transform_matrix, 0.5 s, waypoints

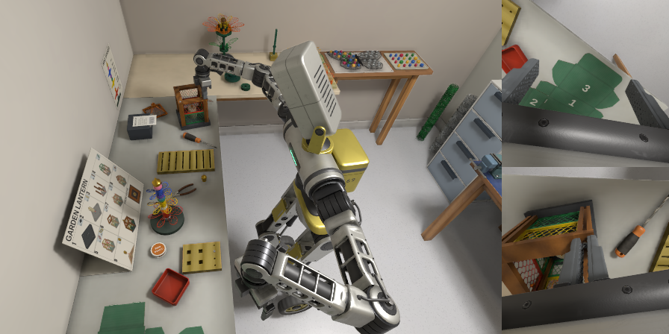R 355 -646 988, 0 0 -100, -18 98 0, 7. L 335 396 1140, 0 0 -100, -33 94 0, 110. Base. Camera 431 640 1925, -17 -63 -76, -98 20 5
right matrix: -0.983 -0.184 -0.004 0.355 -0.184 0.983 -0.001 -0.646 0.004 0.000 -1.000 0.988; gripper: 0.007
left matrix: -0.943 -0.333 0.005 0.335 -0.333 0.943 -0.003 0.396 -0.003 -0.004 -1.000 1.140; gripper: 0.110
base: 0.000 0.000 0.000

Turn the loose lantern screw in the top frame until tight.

right matrix: -0.597 0.803 -0.001 0.355 0.803 0.597 0.001 -0.646 0.002 0.000 -1.000 0.988; gripper: 0.005
left matrix: -0.946 -0.324 0.000 0.334 -0.324 0.946 0.005 0.397 -0.001 0.005 -1.000 1.140
base: 0.000 0.000 0.001
